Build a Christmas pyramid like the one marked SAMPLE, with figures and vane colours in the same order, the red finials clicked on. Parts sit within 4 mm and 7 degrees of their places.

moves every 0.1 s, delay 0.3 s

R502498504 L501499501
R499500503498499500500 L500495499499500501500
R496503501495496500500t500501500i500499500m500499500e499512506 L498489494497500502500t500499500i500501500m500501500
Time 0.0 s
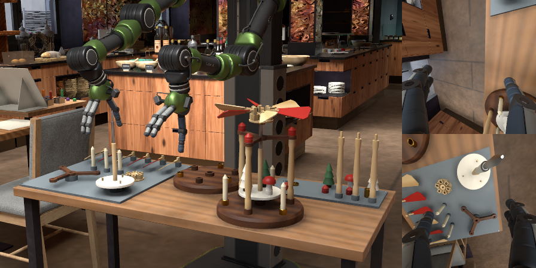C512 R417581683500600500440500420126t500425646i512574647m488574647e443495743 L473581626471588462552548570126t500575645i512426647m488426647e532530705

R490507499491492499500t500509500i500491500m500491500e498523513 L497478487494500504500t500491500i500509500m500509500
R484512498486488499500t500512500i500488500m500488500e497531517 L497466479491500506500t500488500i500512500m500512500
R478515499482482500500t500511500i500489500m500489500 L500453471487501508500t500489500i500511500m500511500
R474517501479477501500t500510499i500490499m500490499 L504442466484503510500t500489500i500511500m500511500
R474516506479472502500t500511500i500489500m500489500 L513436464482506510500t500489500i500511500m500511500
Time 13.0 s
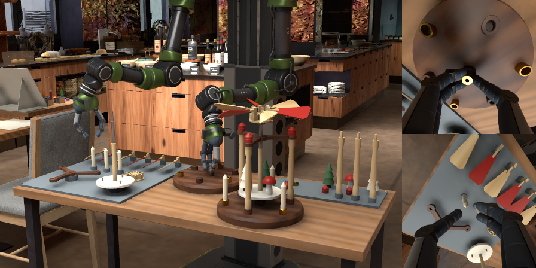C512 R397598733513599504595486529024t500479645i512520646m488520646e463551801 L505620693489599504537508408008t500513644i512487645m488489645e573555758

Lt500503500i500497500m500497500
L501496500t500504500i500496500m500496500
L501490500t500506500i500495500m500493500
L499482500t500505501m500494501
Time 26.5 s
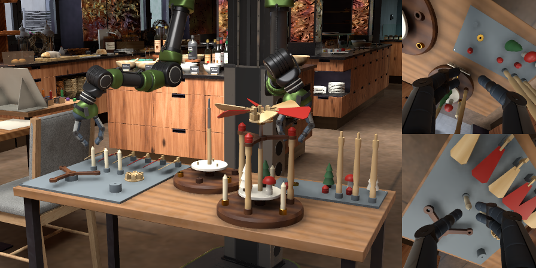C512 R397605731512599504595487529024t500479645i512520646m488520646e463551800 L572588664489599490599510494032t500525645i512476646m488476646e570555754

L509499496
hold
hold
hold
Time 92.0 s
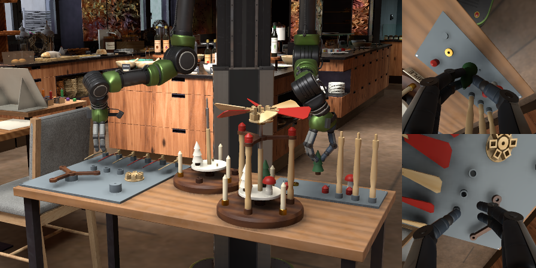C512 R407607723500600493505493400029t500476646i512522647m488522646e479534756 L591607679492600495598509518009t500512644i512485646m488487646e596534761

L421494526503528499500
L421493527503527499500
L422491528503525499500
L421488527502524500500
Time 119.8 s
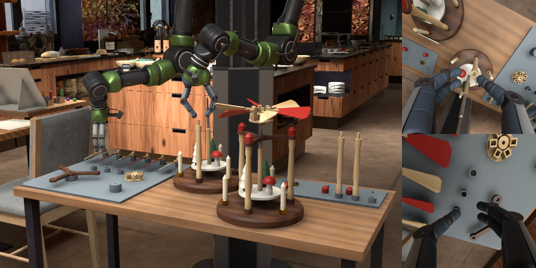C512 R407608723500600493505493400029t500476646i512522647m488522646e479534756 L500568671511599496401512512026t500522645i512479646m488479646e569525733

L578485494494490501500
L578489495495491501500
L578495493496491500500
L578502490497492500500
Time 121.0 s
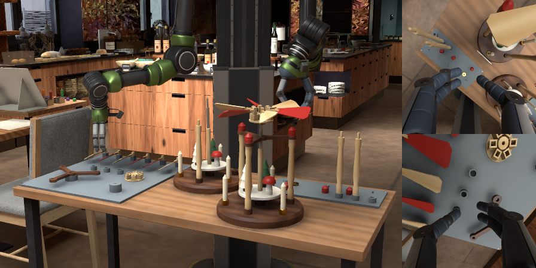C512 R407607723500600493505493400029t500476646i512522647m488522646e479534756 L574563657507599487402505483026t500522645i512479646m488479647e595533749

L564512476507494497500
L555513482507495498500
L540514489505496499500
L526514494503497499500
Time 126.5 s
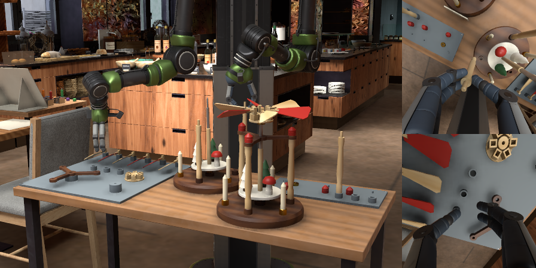C512 R407608723500600493505493400029t500476646i512522647m488522646e479534756 L529571695514599498402514513006t500512644i512489646m488488646e593534758

hold
hold
hold
L501500501
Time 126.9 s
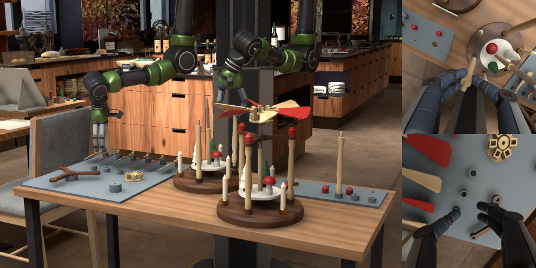C512 R407607723500600493505493400029t500476646i512522647m488522646e479534756 L525574696513599498402513515006t500512644i512489646m488488646e592534758

L502501501
L503503501
L504505501
L503506501
L502506501
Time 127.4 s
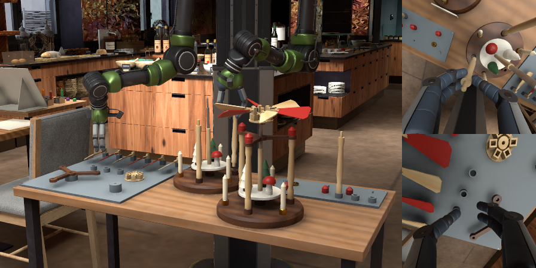C512 R407608723500600493505493400029t500476646i512522647m488522646e479534756 L525575696512599498402512515006t500512644i512489646m488488646e593534758

L501506501
L501507501
L501507501
L501507501
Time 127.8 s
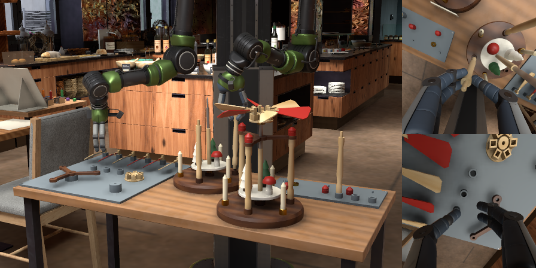C512 R407607723500600493505493400029t500476646i512522647m488522646e479534756 L526577696512599498402512515006t500512644i512489646m488488646e593534759

L501507501
L501507501
L501507501500500500500
L501506501
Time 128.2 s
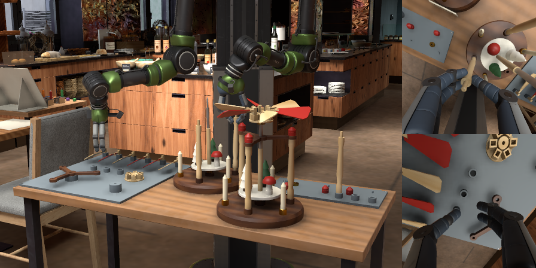C512 R407607723500600493505493400029t500476646i512522647m488522646e479534756 L526579696512599498402512515006t500512644i512489646m488488646e593534759

L501505501
hold
hold
L501499501
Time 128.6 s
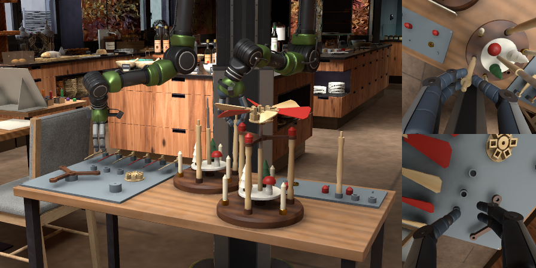C512 R407607723500600493505493400029t500476646i512522647m488522646e479533756 L526581696512599498402512515005t500511644i512489646m488488646e593534759

hold
hold
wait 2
Lt500484493m500515493
L502500502t500490496i500509496m500510496
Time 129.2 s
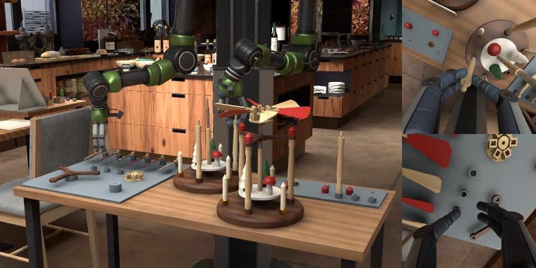C512 R407608723500600493505493400029t500476646i512522647m488522646e479534756 L526581696512599498402513515005t500511644i512489646m488488646e593534759

L502501501t500498499i500502499m500502499
Lt500501500i500499500m500499500
L502502501t500502500i500498500m500498500
Lt500503500i500497500m500497500
L502502501t500506500i500493500m500494500
L502498501t500508500i500492500m500493500
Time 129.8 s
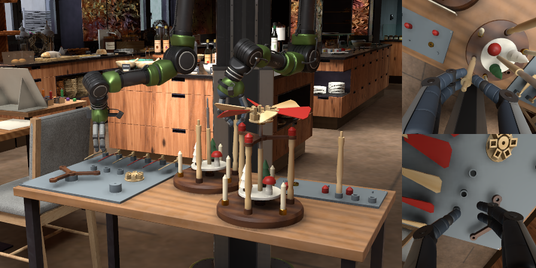C512 R407607723500600493505493400029t500476646i512522647m488522646e479533756 L526581696512599498402512515008t500513644i512488646m488487646e593534759

L502491501t500506501i500494501
L501479501
L501466500
L509460495500499500500
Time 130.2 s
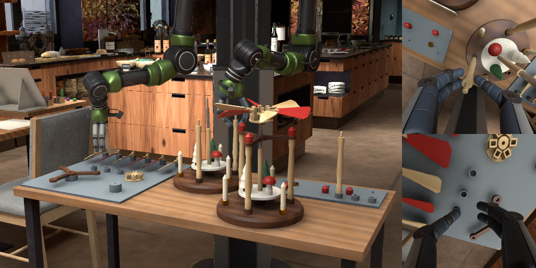C512 R407608723500600493505493400029t500476646i512522647m488522646e479534756 L526582696512599498402513515019t500519644i512482646m488482646e594534759

L528467483501496499500
L548480472501494498500
L561494464501491498500
L567502460501490498500
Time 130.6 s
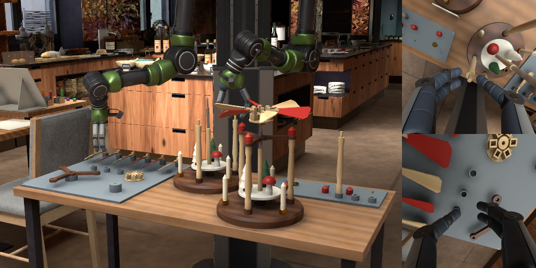C512 R407607723500600493505493400029t500476646i512522647m488522646e479534756 L527573696512599498402512515026t500522645i512479647m488479646e593534758

L568506457501489499500
L568506456501489499500
L569505456501488500500
L569504457500488500500
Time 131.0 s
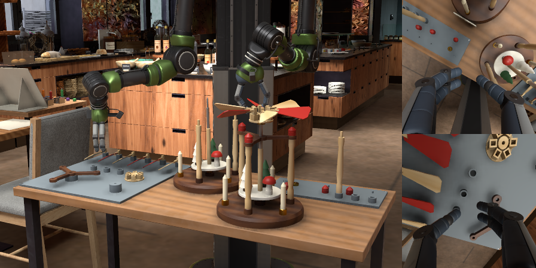C512 R407607723500600493505493400029t500476646i512522647m488522646e479534756 L544569685513599500401513506026t500522645i512479647m488478646e594534757

L570503459499487500500
L571502460499488500500
L570501460499488500500
L567500461498488500500
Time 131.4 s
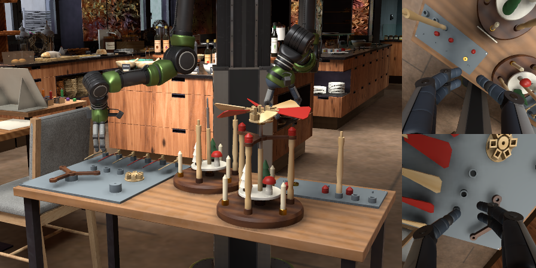C512 R407607723500600493505493400029t500476646i512522647m488522646e479534756 L569571668512599504401513491026t500522645i512479647m488478646e595533749

L559502464498489499500
L549506470498492499500
L534511480498495499500
L521513489498497499500
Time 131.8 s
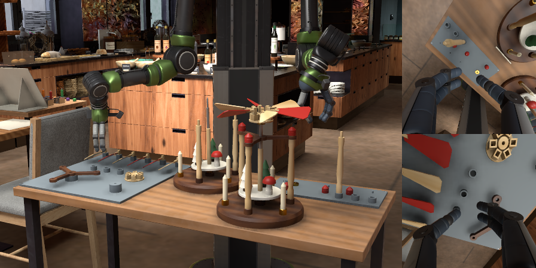C512 R407607723500600493505493400029t500476646i512522647m488522646e479534756 L591571655511599505403512477026t500522645i512479647m488478646e599531739

hold
hold
hold
hold
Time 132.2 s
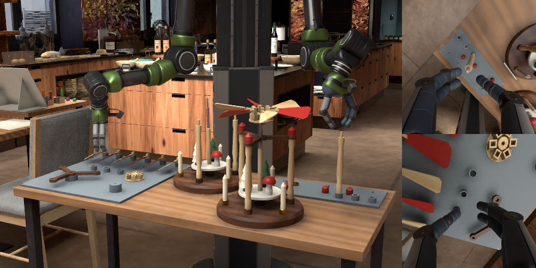C512 R407607723500600493505493400029t500476646i512522647m488522646e479534756 L602574648511599504405512472026t500522645i512479647m488478646e601530735

hold
L500507500
L499514500t500498501i500502500m500503501
L499520500t500496499i500504499m500503500
